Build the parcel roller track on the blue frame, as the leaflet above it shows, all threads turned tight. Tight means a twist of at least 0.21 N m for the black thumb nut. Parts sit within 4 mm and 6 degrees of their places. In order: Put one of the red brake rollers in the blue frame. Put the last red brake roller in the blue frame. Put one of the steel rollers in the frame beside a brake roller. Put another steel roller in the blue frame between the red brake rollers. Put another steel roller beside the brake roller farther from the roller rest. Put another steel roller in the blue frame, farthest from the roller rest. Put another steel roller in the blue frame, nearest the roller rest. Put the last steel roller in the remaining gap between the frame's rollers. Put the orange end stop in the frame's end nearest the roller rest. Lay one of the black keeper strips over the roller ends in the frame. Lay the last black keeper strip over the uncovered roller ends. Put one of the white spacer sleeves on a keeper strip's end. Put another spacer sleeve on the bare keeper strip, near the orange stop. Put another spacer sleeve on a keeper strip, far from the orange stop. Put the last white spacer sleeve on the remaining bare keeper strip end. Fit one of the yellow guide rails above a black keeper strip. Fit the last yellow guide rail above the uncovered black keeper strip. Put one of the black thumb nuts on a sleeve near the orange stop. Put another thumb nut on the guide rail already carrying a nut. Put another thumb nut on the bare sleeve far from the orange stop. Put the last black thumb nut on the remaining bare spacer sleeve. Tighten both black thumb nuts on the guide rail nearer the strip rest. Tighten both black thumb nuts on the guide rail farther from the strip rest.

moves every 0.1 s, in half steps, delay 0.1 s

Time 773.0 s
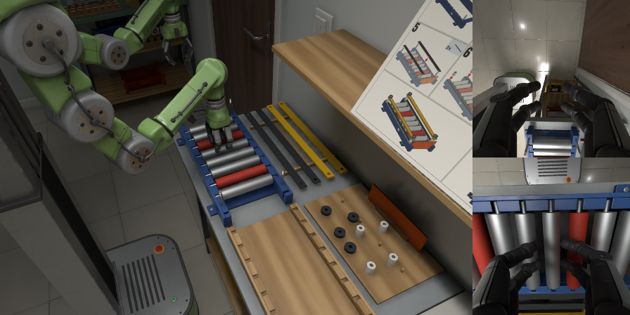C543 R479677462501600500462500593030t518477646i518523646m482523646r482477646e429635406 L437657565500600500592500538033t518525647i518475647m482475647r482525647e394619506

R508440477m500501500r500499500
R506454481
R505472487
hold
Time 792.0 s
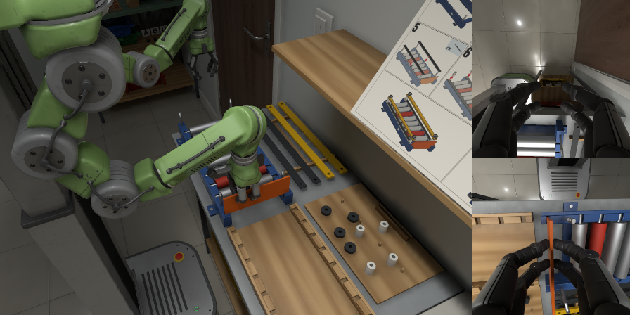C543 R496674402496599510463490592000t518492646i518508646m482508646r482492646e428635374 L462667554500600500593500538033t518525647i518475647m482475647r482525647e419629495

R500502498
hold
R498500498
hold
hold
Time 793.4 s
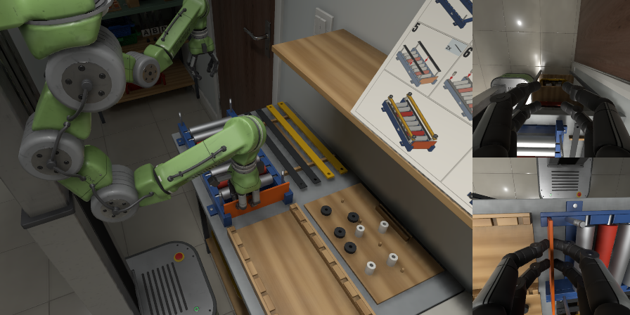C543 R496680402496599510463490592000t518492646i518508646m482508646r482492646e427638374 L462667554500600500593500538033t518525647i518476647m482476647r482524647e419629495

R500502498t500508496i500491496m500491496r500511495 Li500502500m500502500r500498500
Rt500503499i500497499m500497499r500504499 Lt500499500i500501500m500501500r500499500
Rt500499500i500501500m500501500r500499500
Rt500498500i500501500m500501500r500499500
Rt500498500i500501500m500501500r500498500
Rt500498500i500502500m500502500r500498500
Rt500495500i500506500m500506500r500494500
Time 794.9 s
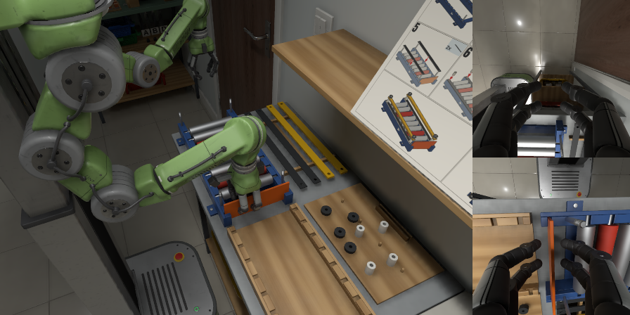C543 R496680402496599510463490592030t518477646i518523647m482523647r482476647e427637374 L462667554500600500593500538031t518524646i518477647m482476647r482524647e419629495

R503464508498494500500 L521506484
R506460518496488498500 L530508477
R511472531496478496500 L538510474
R514488545494472497500 L543512470
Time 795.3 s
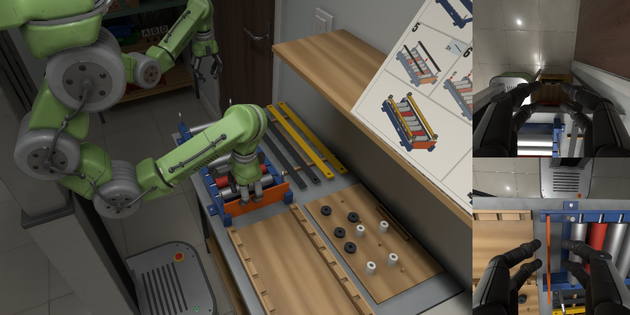C543 R498672405497600507456492590030t518477646i518523647m482523647r482476647e432634375 L468669551500600500593500538031t518524646i518477647m482476647r482524647e421630494

R519496548493468495500 L545512468
R521500548493466495500 L545512468
R520504546496466496500 L543512468
R524506542496466498500 L541512468
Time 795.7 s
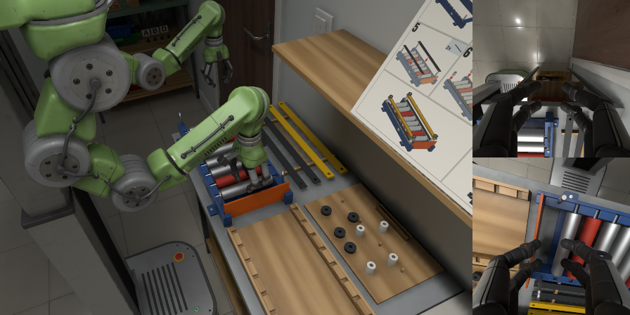C543 R502672415499600501436498576030t518477646i518523647m482523647r482476647e440633379 L478672544500600500593500538031t518524646i518477647m482476647r482524647e425631492

R526508538498464498500 L541512468
R526508538498464498500 L541512466
R525508536498466498500 L541512464
R527508536500466498500e528476521 L539514462e510504495
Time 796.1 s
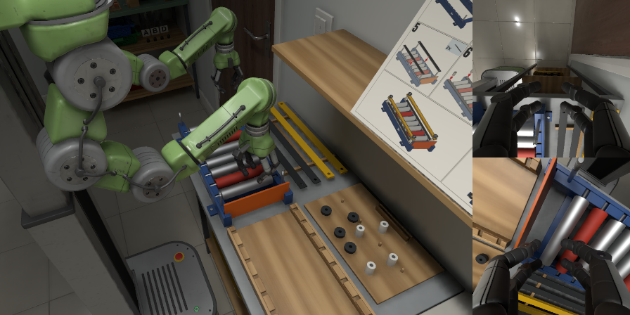C543 R508674424499600498417501556030t518477646i518523647m482523647r482476647e448632384 L487675537500600500593500538031t518524646i518477647m482476647r482524647e429631491

R529510531500466498500 L539512462
R531510531500466498500 L538512460500500500500
R533512527500466500500 L536516456
R534512525502466500500 L534516453
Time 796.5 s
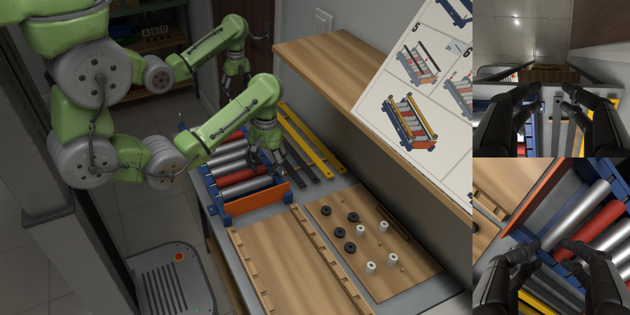C543 R515677432500600497406502533030t518477646i518523647m482523647r482476647e454628390 L496679529499600500592501538031t518524646i518477647m482476647r482524647e433631488

R536512523502466498500 L532516451
R536510519500466498500 L530518451
R536508515502466500500 L528518451
R535510513502466500500 L524518452
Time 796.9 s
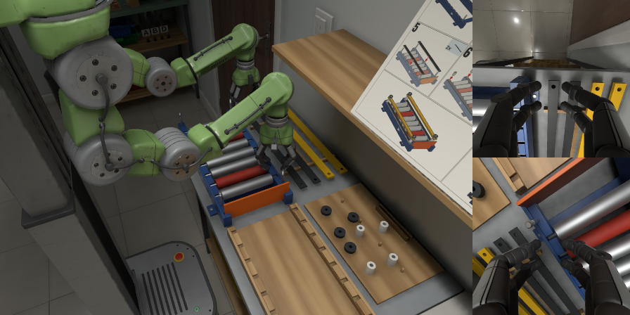C543 R523679437501600497400501507030t518477646i518523647m482523647r482476647e461627394 L503683518499600500593501538031t518524646i518477647m482476647r482524647e435631485

R535510511502466500500 L518518458500502498500
R535512509502466500500 L515518464
R531516505502466502500 L510520475
R526522504502468502500 L505520486
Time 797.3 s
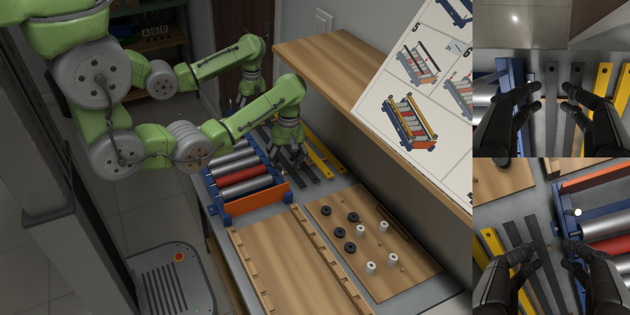C543 R531682439500600498402500481030t518477646i518523647m482523647r482476647e468625398 L508687510500600500593500537031t518524646i518477647m482476647r482524647e436632482

R520526502504474500500 L501518492
R514530501504480500500 L498516496
R508530499502488498500 L498512498
R502526500 L498508500
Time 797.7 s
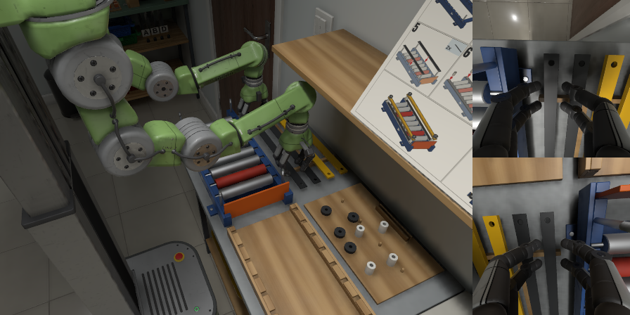C543 R536689440499600500407499463030t518477646i518523647m482523647r482476647e471626399 L508691509500600500593500537031t518524646i518477647m482476647r482524647e436633482

R498518498 L498504500
R498508498500500500500
hold
R498502500
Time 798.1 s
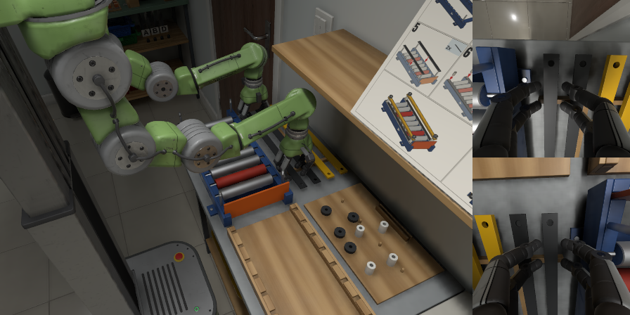C543 R536692440500600500407500462030t518477646i518523647m482523647r482477646e471627399 L508692509500600500593500537031t518524646i518477647m482476647r482523647e436633482

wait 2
R498498498
L496500500
R501494494r500500501 L494496505
R503492490 L493494509
R503494486 L491494511
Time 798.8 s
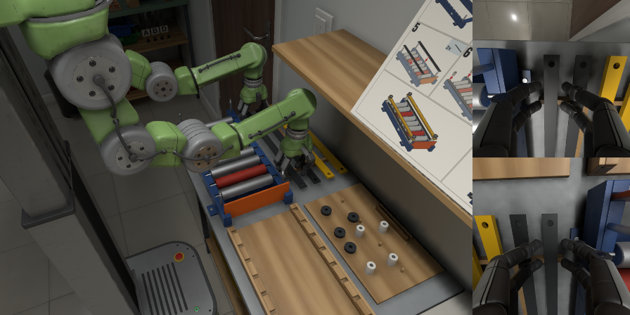C543 R536692439500600500407500462030t518477646i518523647m482524647r482476647e471627398 L508692510500600500593500537031t518524646i518477647m482476647r482523647e436633482

R502500484 L491498513
R501506486r500500499 L493504511
R501510492 L495508507
R500508496 L496508502
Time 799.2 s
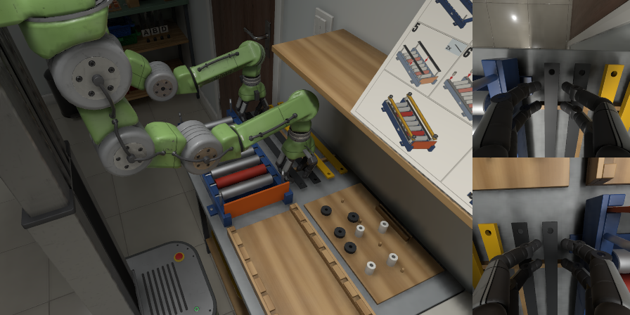C543 R537692436500600500407500462030t518477646i518523647m482524647r482477647e471627397 L507692512500600500593500537031t518524646i518477647m482476647r482523647e435633483

R498506500 L498506500
R498502500
L498500498
hold
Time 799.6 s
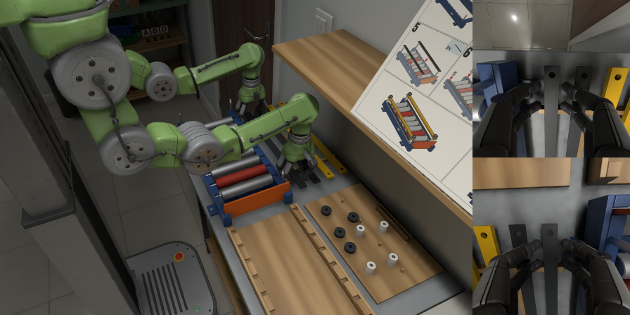C543 R537693436500600500407500462030t518477646i518523647m482524647r482476646e471627397 L506694512500600500593500537031t518524646i518477647m482476647r482523647e435634483

hold
Rt500502500i500497500m500497500r500502500 Lt500497500i500503500m500503500r500497500
Rt500505500i500495500m500495500r500508500 Lt500495500i500506500m500506500r500495500
Rm500495500r500509500 Lt500495500r500494500
Rt500505500i500495500m500495500r500504500 Lt500495500i500506500m500506500r500494500
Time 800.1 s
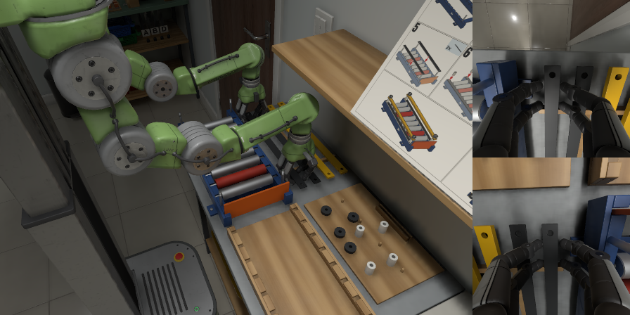C543 R537693436500600500407500462023t518481646i518520647m482520647r482482647e471627397 L506694512500600500593500537023t518519647i518481647m482481647r482520647e435634483

Rt500505500i500499500m500498500r500499500 Lt500500501i500501500m500505500r500494500
Rt500501500i500497499m500497499r500503499 Lt500497499i500506498m500506498r500495498
Rt500504498i500492497m500492497r500509497 Lt500493497i500511496m500511496r500490496
Rt500507496i500487495m500487495r500513495 Lt500490496i500515494m500514494r500486494
Rt500509496i500486495m500486495r500514495
Li500513495
L498496498
R498488498 L498488498
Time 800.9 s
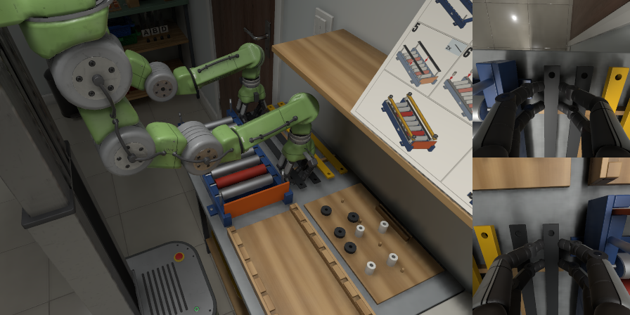C543 R537693436500600500407500462019t518483646i518518646m482518646r482483646e471627397 L506694512500600500593500537019t518518646i518483646m482483647r482518647e435634483

R496478498502500498500 L496478498500500498500
R492464497503500490500 L494464497503500490500
R489454495506500481500 L491452495506500481500
R487446495510500475500 L487446495510500475500
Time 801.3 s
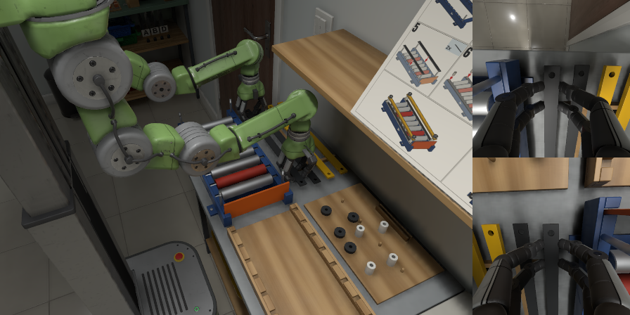C543 R537688436505600502407505462019t518483646i518518646m482518646r482483646e465628394 L506688512505600502593494537019t518518646i518483646m482483647r482518647e430635481

R485442493512500473500 L485444493512500473500
R483434492510500475500 L483434492510500475500
R479428490508500481500 L479426490508500481500
R464434485505500489500 L464434485503500490500
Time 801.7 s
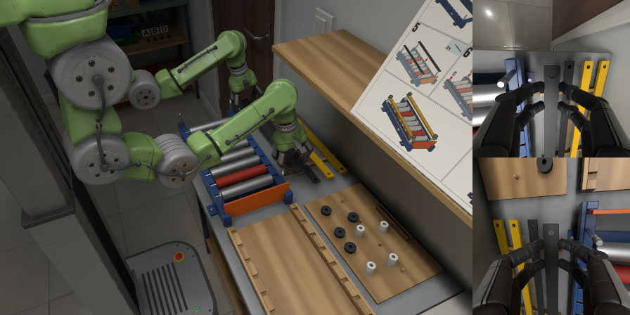C543 R534674435524597509410526464019t518483646i518518646m482518646r482483646e454630388 L503674511524597510590474536019t518518646i518483646m482483647r482518647e419637476

R446450479500500498500 L446450479500500498500
R425472471497500506500 L425472471497500506500
R410492464495500513500 L412492464495500513500
R406502463493500515500 L408502462495500514500
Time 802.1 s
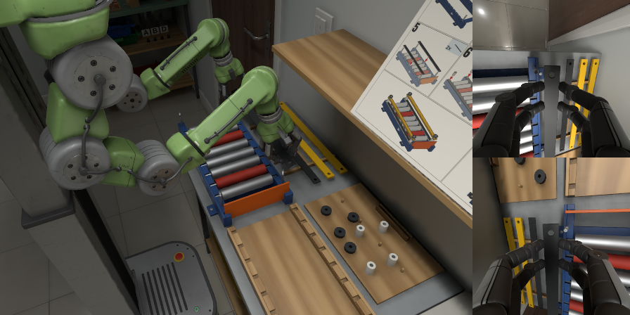C543 R521665430525596510411526464019t518483646i518518646m482518646r482483646e443629381 L490665506525596510589473536019t518518646i518483646m482483647r482518647e408636472

R408508462494500517500 L408508462494500517500
R410510464492500519500 L410510464492500519500
R412512464492500519500 L412512464492500519500
R412512466492500519500 L412512464492500521500
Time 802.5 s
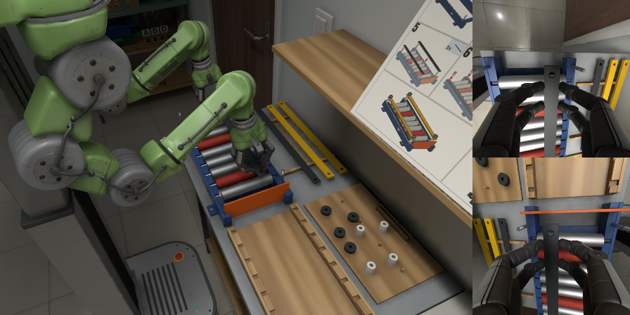C543 R501666422514599505408515463019t518483646i518518646m482518646r482483646e432627374 L470666498514599506592485537019t518518646i518483646m482483647r482518647e395634466

R414512466492500519500 L414512466492500519500
R431510472494498517500 L431510472493500515500
R452508480495500513500 L452506480495500513500
R475504490 L475504490
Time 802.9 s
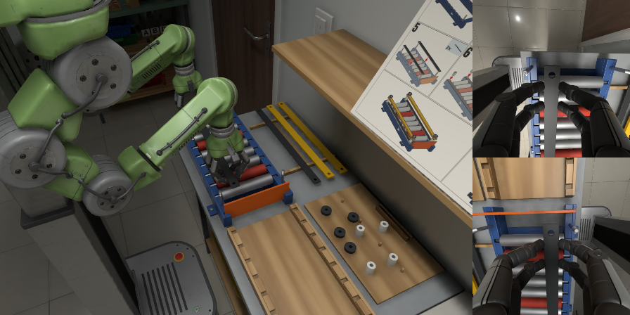C543 R485668415502600501407502462019t518483646i518518646m482518646r482483646e425624367 L454668491502600501593497537019t518518646i518483646m482483647r482518647e385630462

hold
hold
hold
hold
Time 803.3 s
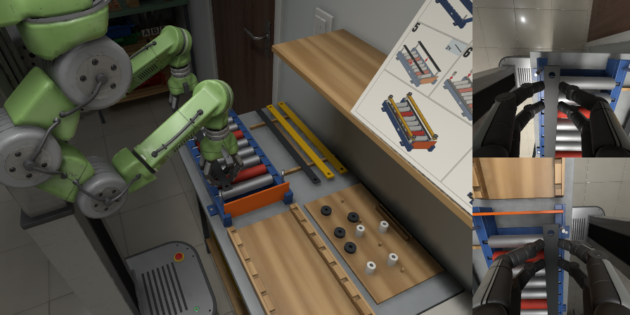C543 R483668414500600500407500463019t518483646i518518646m482518646r482483646e425624367 L452669490500600500593500537019t518518646i518483646m482483647r482518647e384629462

hold
hold
hold
L500500500
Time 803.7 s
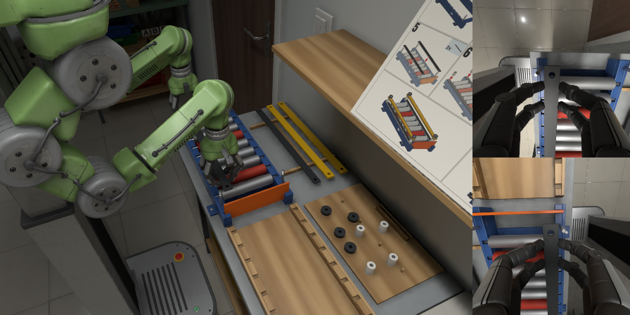C543 R483668414500600500407500463019t518483646i518518646m482518646r482483646e425624367 L452669490500600500593500537019t518518646i518483646m482483647r482518647e384629462

hold
L500502500
hold
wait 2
R494500497e498510498 L494498499
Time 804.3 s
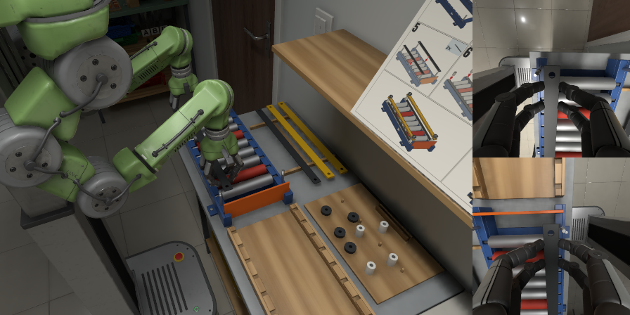C543 R483668414500600500407500463019t518483646i518518646m482518646r482483646e425624367 L452669490500600500593500537019t518518646i518483646m482483647r482518647e384630462

R487500495500498500500 L489498495
R483500494 L481498492
R479500492500500502500 L477498490500498500500
R479502492 L479500492
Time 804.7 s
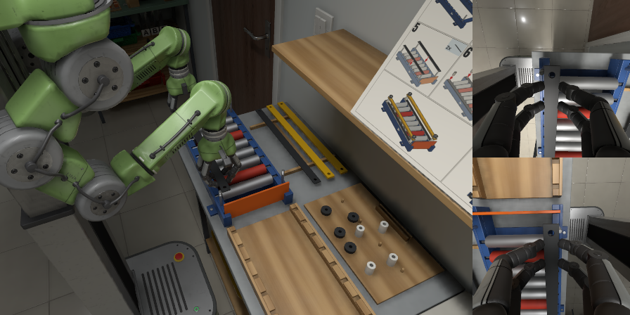C543 R480669413500600500407500462019t518483646i518518646m482518646r482483646e423625365 L449669489500600500593500537019t518518646i518483646m482483647r482518647e381629461

R487504495 L486504495
R494510499 L494508499
R498512500e498516498 L500510500
R500510500 L502510500
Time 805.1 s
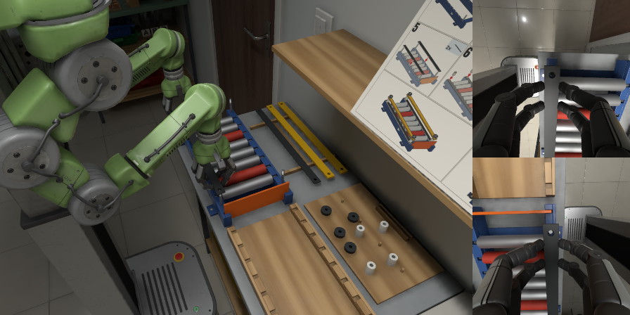C543 R477670412500600500407500462019t518483646i518518646m482518646r482483646e421626364 L447670488500600500593500538019t518518646i518483646m482482647r482518647e379630460

R500508500 L500508500
hold
hold
hold
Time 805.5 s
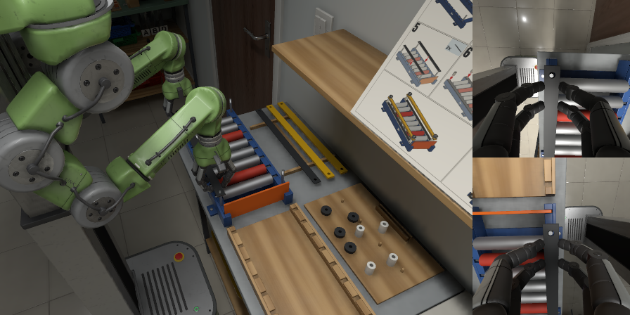C543 R478672412499600500407499462019t518483646i518518646m482518646r482483646e421627364 L447671488500600500593500538019t518518646i518483646m482482647r482518647e379631460

hold
hold
R502500500
hold
hold
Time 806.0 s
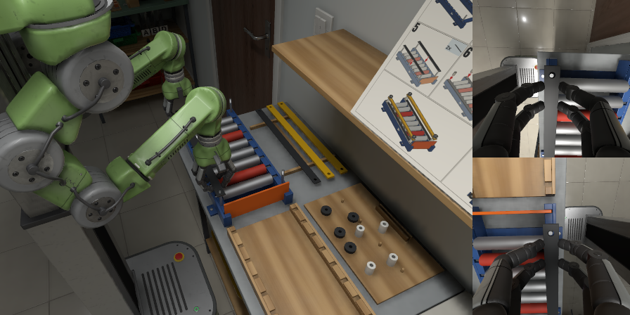C543 R478672412499600500407499462019t518483646i518518646m482518646r482483646e422627364 L447671488500600500593500538019t518518646i518483646m482483647r482518647e379631460

hold
R498506500502500498500 L500508498502500498500
R498516500503500494500 L498516498502500496500
R498528500503500490500 L498526498503500490500
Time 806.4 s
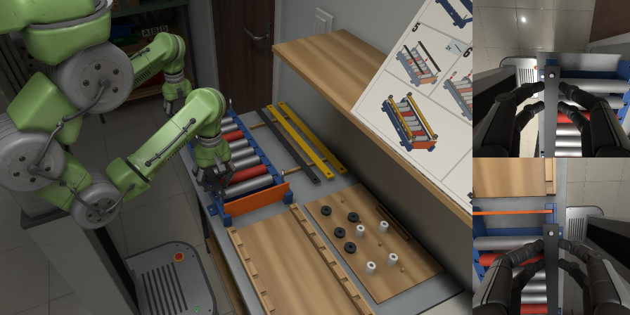C543 R478673412502600501407502462019t518483646i518518646m482518646r482483646e420629363 L447673488501600501593498538019t518518646i518483646m482483647r482518647e378632459

R498534498505500487500 L498532498505500486500
R496534498507500485500 L498534498507500485500
R496532500506500483500 L498532498507500485500
R498526500505500486500 L498526498505500486500i500512496
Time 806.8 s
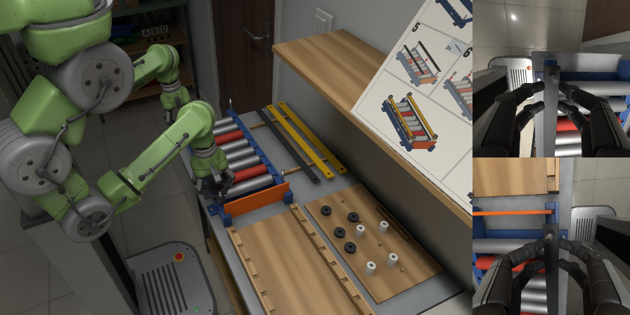C543 R478681412512599505408513463019t518483646i518518646m482518646r482483646e416632356 L447680488512599505592487537019t518518646i518483646m482483647r482518647e370636456

R498518500505500491500e488516481 L498516500503500490500e481496490
L500508500
R500502500500500498500 L500502500502500498500
L500500500
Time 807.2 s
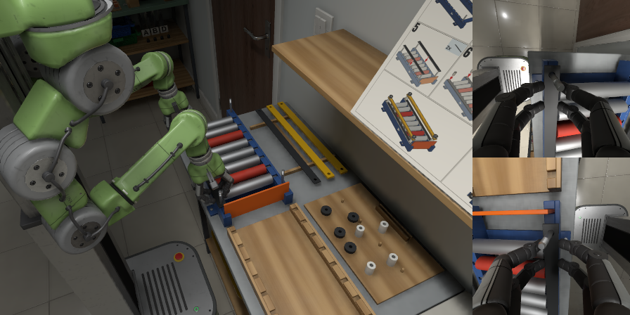C543 R478683412517598507409518463019t518483646i518518646m482518646r482483646e414635354 L447683488517598507591482537019t518518646i518483646m482483647r482518647e367635455

hold
Rt500506498i500491497m500490497r500510497 Lt500493497i500509497m500510496r500490496
Rt500502499i500497499m500497499r500504499 Lt500498499i500503499m500503499r500497499
Rt500499500i500501500m500501500r500499500 Lt500501500i500499500m500499500r500501500
Rt500499500i500501500m500501500 Lt500501500i500499500m500499500r500501500
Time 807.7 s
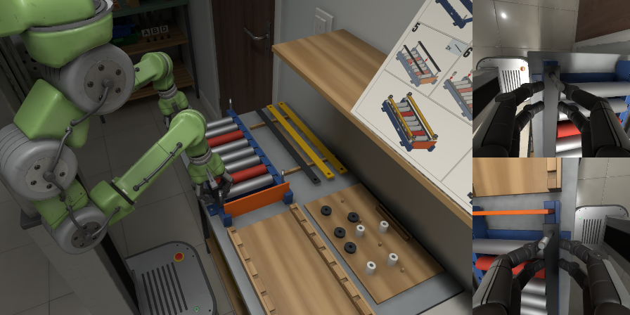C543 R477683412517598507409518463022t518482646i518520646m482520647r482482646e414634354 L447683488517598507591482537022t518519646i518481647m482481647r482519647e366635455

Rt500498500i500501500m500501500r500498500 Lt500502500i500498500m500499500r500502500
Rt500497500i500502500m500502500r500497500 Lt500502500i500498500m500498500r500502500
Rt500497500i500503500m500503500r500496500 Lt500504500i500497500m500496500r500504500
Ri500502500m500502500 Lt500503500i500497500
hold
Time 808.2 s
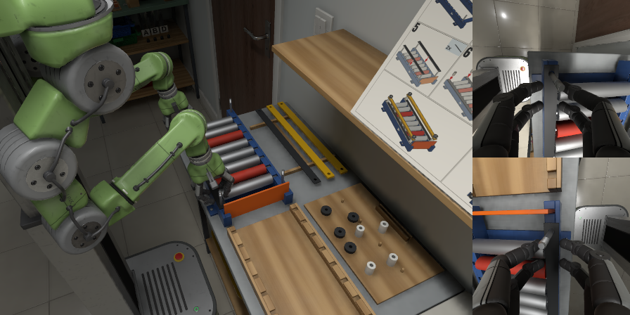C543 R478683412517598507409518463028t518478646i518522646m482522647r482479646e414634354 L447683488517598507591482537028t518522646i518478647m482478647r482522647e366635455

hold
R500498500t500499500m500501500r500499500 L500498500
R500490502498500504500i500501500 L502490500496500504500
R505480506497500508500 L508482501495500509500
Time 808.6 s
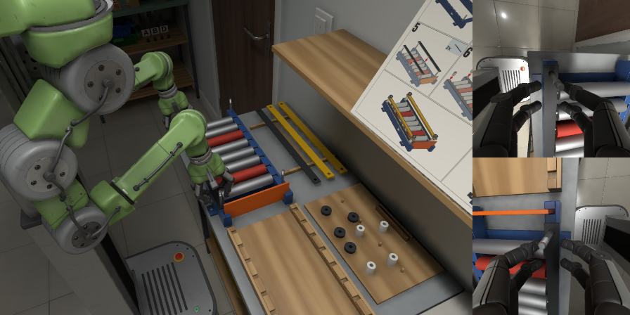C543 R477682413516599506409517463029t518477646i518523647m482523647r482477646e415634355 L447682488516599506591483537031t518523646i518477647m482476647r482523647e367635455

R523476514495500511500 L529478509495500511500
R546476524493500511500 L552480517497500512500e580518537
R569486532495500509500 L573488527497500510500
R586496536497500506500 L588496534499502506500
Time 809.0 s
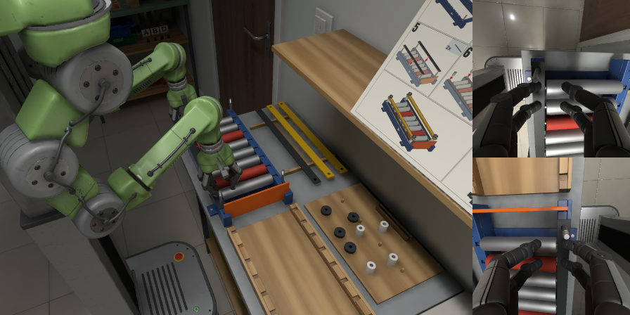C543 R486678417508600503408509462030t518477646i518523647m482523647r482477646e425635367 L457678491508600504592491538031t518523646i518477647m482476647r482523647e384638462

R592502538 L592500536500502504500
R590500536498500502500 L592500536500500504500
R588502536498500502500 L590502534500500504500
R590502536498500502500 L590502536500500502500
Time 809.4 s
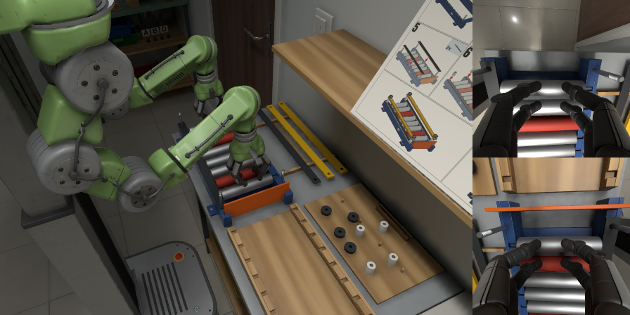C543 R507678425505600501408505462030t518477646i518523647m482523647r482477646e443635381 L477678499504600503593495537031t518523646i518477647m482476647r482523647e406638471

R590506536498500502500 L592504538500500502500
R592510536 L594508537500498502500
R592514536500500500500 L594514537498498502500
R594518535500500502500 L592518538498500500500
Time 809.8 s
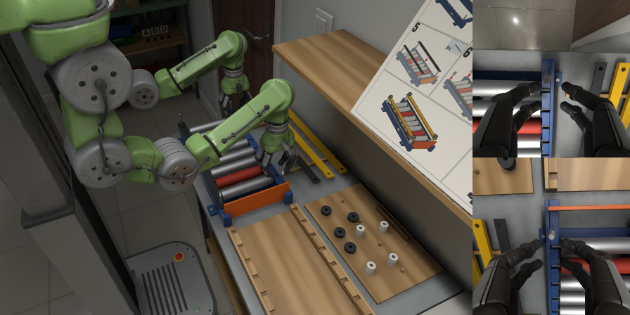C543 R527681433502600499408502462030t518477646i518523647m482523647r482477646e462632393 L498681508500600502593499538031t518523646i518477647m482476647r482523647e427635479

R592524536500500502500 L588522538498500498500
R585526532502500502500 L580524537498500498500
R567520524 L559520529
R543514514 L538514519500500498500
